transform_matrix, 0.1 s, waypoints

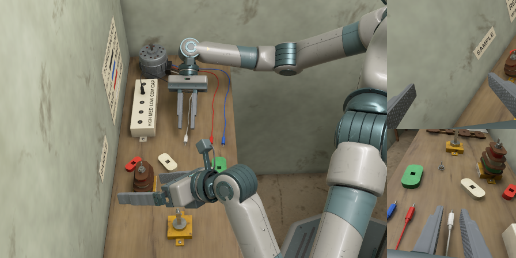R 631 57 51, -31 77 -55, 93 37 0, 30. L 496 498 315, 87 1 -49, -22 -89 -40, 128. Base. Camera 31 1073 1257, 34 -60 -72, -89 -45 -5
right matrix: -0.203 0.928 -0.313 0.631 0.512 0.373 0.774 0.057 0.835 -0.003 -0.551 0.051; gripper: 0.030
left matrix: 0.444 -0.216 0.870 0.496 -0.456 -0.890 0.011 0.498 0.772 -0.401 -0.494 0.315; gripper: 0.128
base: 0.000 0.000 0.000

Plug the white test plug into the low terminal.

right matrix: -0.196 0.929 -0.314 0.630 0.509 0.370 0.777 0.056 0.838 -0.008 -0.545 0.048
left matrix: 0.443 -0.216 0.870 0.496 -0.456 -0.890 0.011 0.498 0.772 -0.402 -0.493 0.315
base: 0.000 0.000 0.001
